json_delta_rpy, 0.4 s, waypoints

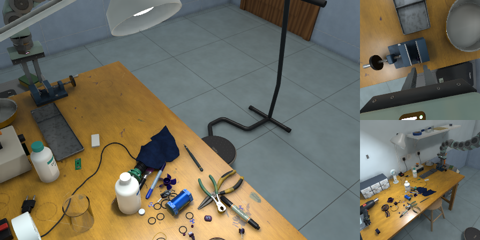R 655 -15 54, 2 0 -100, 100 -1 2, 22. Base. Camera 758 1115 749, -42 -61 -67, -83 56 1

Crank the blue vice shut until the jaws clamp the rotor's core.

{"arm": {"position": {"x": -44.9, "y": -0.7, "z": 26.5}, "rotation": {"roll": 6.7, "pitch": -12.8, "yaw": -24.4}}, "base": {"forward": -0.1, "left": 0.3, "turn_left": 0.0}}
